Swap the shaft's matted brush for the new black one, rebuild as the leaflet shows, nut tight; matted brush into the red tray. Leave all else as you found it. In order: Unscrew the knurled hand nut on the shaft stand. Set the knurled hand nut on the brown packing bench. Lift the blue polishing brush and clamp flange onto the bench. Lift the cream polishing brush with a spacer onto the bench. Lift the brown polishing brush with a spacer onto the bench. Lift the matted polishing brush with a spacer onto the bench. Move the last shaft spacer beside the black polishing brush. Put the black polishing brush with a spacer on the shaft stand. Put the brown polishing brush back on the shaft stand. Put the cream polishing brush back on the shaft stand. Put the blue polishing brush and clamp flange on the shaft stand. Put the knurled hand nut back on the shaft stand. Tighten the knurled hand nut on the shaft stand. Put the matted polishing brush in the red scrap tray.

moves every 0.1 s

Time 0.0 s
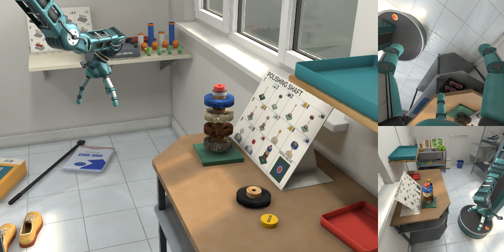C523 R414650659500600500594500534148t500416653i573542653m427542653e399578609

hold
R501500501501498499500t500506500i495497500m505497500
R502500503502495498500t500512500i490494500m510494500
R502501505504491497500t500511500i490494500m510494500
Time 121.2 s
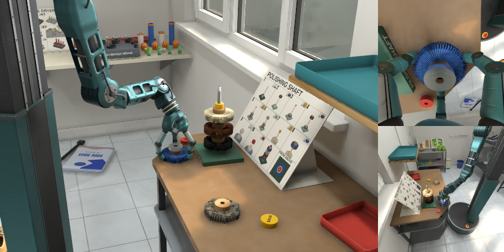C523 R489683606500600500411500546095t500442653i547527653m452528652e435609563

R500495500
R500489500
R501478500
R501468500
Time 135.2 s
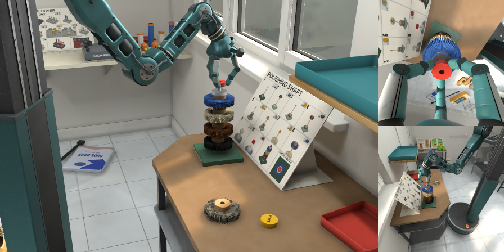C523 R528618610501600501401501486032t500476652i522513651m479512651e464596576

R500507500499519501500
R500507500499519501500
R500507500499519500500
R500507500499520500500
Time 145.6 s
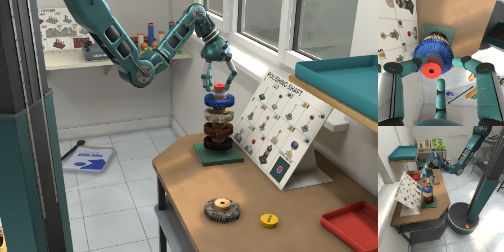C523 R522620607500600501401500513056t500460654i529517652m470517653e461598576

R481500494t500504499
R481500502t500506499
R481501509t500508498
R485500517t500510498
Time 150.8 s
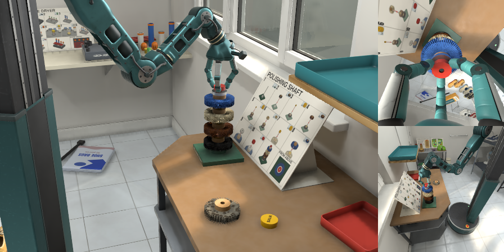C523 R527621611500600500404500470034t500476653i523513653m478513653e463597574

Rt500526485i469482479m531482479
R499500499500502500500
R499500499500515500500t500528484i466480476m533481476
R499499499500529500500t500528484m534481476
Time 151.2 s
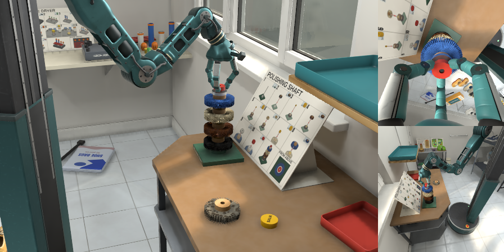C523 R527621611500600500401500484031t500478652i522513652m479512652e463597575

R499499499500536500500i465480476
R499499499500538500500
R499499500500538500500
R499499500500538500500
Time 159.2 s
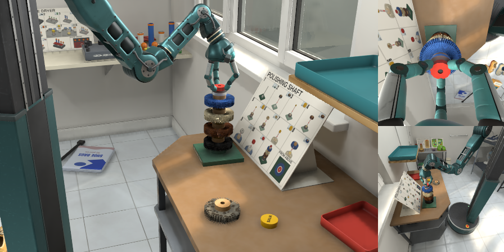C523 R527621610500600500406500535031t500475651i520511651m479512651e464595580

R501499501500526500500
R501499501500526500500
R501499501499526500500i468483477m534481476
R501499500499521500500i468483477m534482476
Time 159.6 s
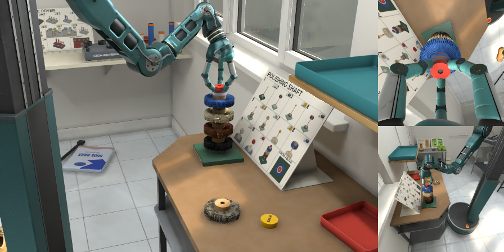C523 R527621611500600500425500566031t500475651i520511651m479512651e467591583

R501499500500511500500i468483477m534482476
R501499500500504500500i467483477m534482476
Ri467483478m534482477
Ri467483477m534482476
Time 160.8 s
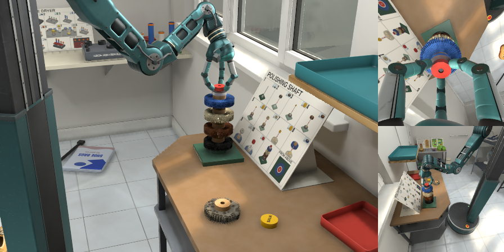C523 R527621611500600500421500562037t500472651i523513652m477513652e467591584

R499500500500456500500
R500500499500451500500
R500500499500450500500
R500501499500450500500i499499499
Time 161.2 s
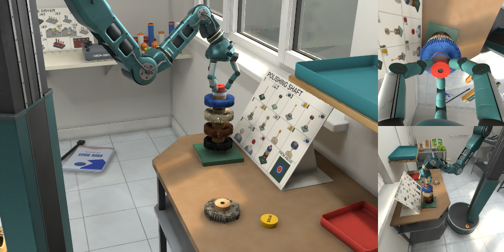C523 R527621611500600500400500497037t500473651i523513651m477513651e463596577

R501501500501460500500
R500500500501480500500t500502499
hold
R499500500500500500500t500500499i499500500m501500500
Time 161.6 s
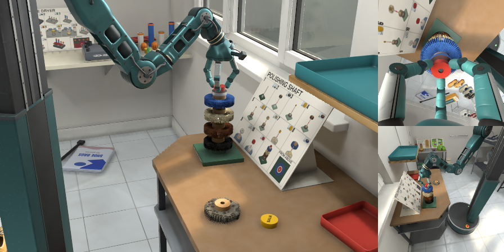C523 R527621611500600500405500470037t500473651i523513651m476514651e463598574

R500500500t500501500
Rt500496502i503502501m502499501
Rm504498501
Rt500507498i489494496m511494496
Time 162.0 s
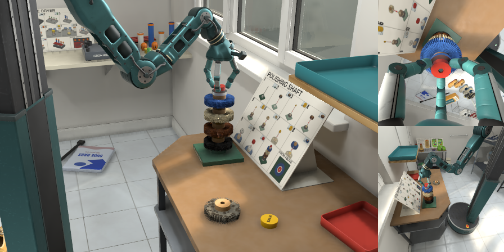C523 R527621611500600500405500470040t500470652i525514652m477513652e463598574

Rt500520491i474485486m524486486
Rt500528486i466480478m532481477
Rt500522489i470483481m529483480
R501499499500505500500i470483480m529483480
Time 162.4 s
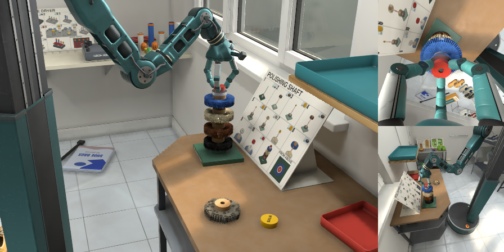C523 R527621611500600500404500471031t500476650i521512651m480512651e463598574

R500499499500514500500t500523489i468482479m530483479
R500499499500522500500t500523488
R500499499500526500500m530483479
R500499499500526500500
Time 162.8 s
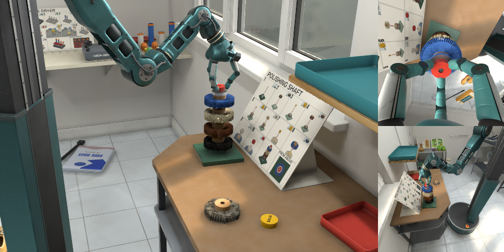C523 R527621611500600500400500501031t500476650i521512651m480512651e463597576

R500499499500526500500
R500499499500522500500
R500499499500516500500
R500499499500511500500
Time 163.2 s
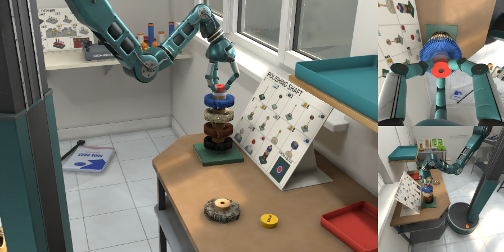C523 R527621611500600500403500525031t500476650i521512651m480512651e464595579

R500499499500510500500
R500499499500510500500
R500499499500510500500
R499499499500509500500i468482478m530484480
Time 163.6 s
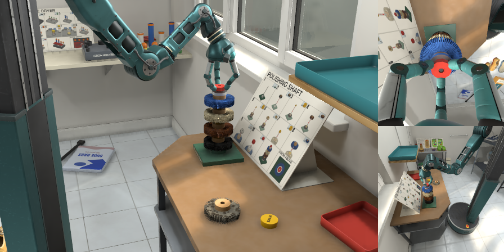C523 R527621611500600500408500538031t500476650i521512651m480512651e465594581

R499499499500509500500
R499499499500510500500
R499499499500510500500
R499499499500510500500
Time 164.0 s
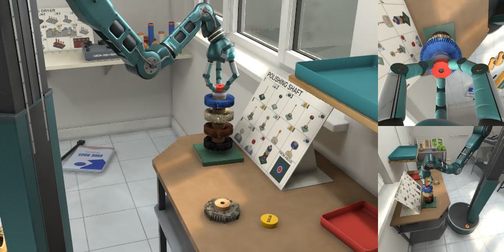C523 R527621611500600500413500548031t500476650i521512651m480512651e466593582

R499499499500510500500
R499499499500514500500
R499499499500520500500
R499499499500520500500t500522489i467482478m530484480
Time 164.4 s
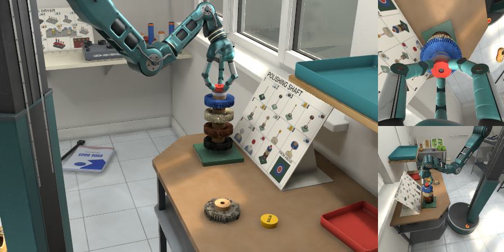C523 R527621611500600500424500565031t500476650i521512651m480511651e467591583

Ri467482478m530484480
R499499500500498500500i467482477m530484480
Ri467482477m530485480
Ri467482477m530485480
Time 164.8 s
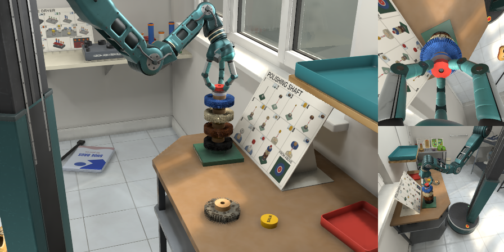C523 R527621611500600500424500565031t500476650i521512651m480511651e467591584

Ri467482477m530485480
Ri467482477m530485480
Rt500517492i474486484m524488486
Rt500506498i490495496m509496497
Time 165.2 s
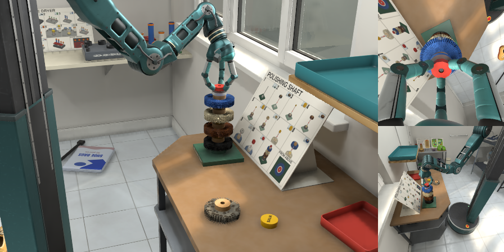C523 R527621611500600500424500565031t500476650i521512651m480511651e467591584

R499498499t500499500i500500501m499500500
R499498499t500499500i501500500
R499497499500500500500t500498500i501501500m499501500
R500494500500498500500i501501499m499501499
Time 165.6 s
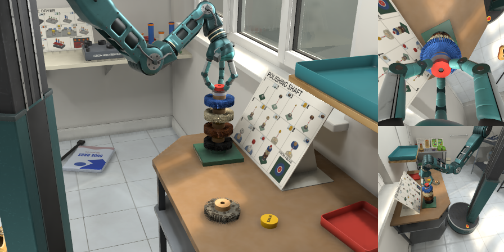C523 R527620611500600500424500565037t500473651i523513651m477513652e467590584

R500490500500495500500t500494500i505503500m494503500
R499483499500490500500t500489501i508505501m489506500
R496478498500486500500t500495501i504502501m495503501
R488480493501484500500t500493501i507504501m493504501
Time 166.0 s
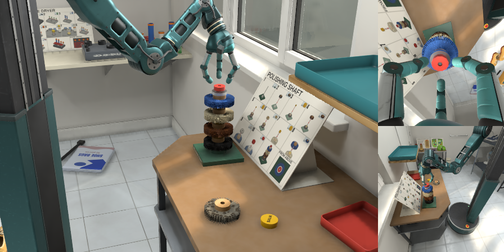C523 R526614610500600500416500555052t500465652i529517652m470517652e468590584

R479487487500485500500t500491501i509505501m492505501
R471494482500486500500
R469498482500488500500
R476500486500492500500
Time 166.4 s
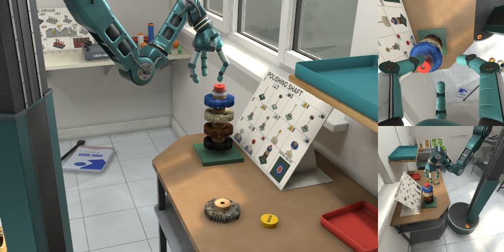C523 R515611603501600500406501535070t500456653i537522653m462522653e461597579

R485500491500495501500
R494500496
hold
hold
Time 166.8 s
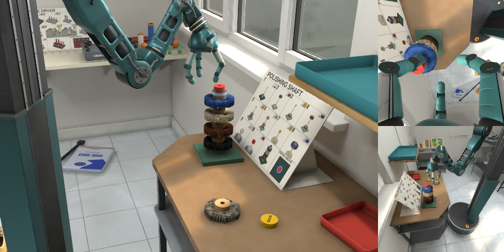C523 R512611602500600500405500532071t500456653i538522653m462522653e459599577

R500500500
hold
B498500494
B495500484
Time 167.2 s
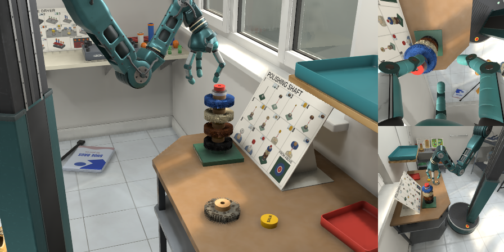C523 R512611601500600500406500533071t500456653i538522653m462522653e459599577

B490500471
R499500499 B486500459
B483501448
R498499499 B480501439
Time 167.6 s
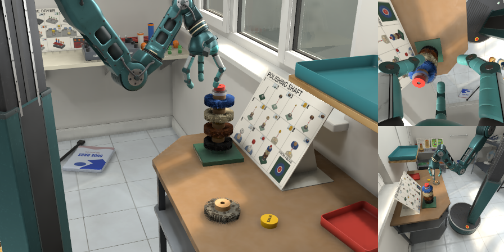C523 R512611588500600500411500545071t500456653i538522653m462522653e456599572

B477501432
R500500499 B475502426
B474502421
B473502419
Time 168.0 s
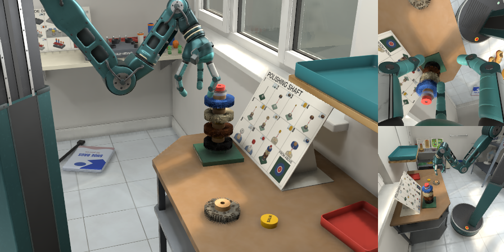C523 R508611570500600500421500561071t500456653i538522653m462522653e449599563

B472502419
B472502419
B474502422
B476502427
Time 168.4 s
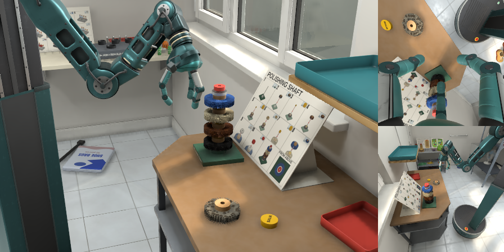C523 R497611546500600500439500579071t500456653i538522653m462522653e440599556

B478502434
B480501442
R501500500 B483501452
R501500501 B487501462
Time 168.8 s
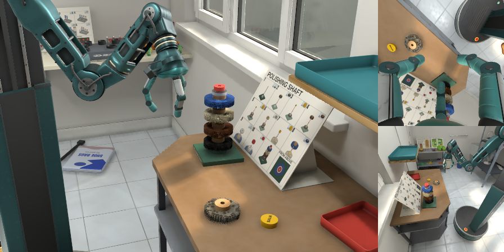C523 R487611534500600500452500588071t500456653i538522653m462522653e432599551

B491501474
B495501486
R501500500 B501501496
R501500500 B511501500
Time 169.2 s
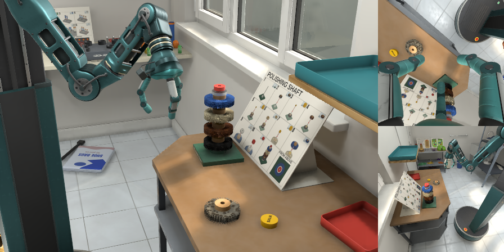C523 R485610531500600500455500590071t500456653i538522653m462522653e430599551

B523501500
B535500498
R503502496500500500500 B546500496
B555500497
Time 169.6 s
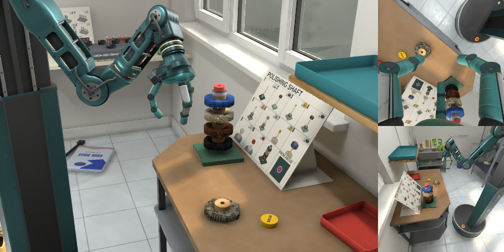C523 R495610519501600500455500589071t500456653i538522653m462522653e438599540

B562500498
B566500498
B568500499
B568500500
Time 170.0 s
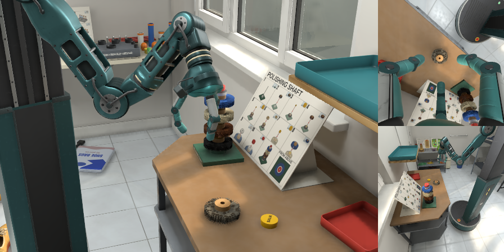C523 R511611496500600500455500590071t500456653i538522653m462522653e453599519

B565500500
B560500499
B553500499
B544500500
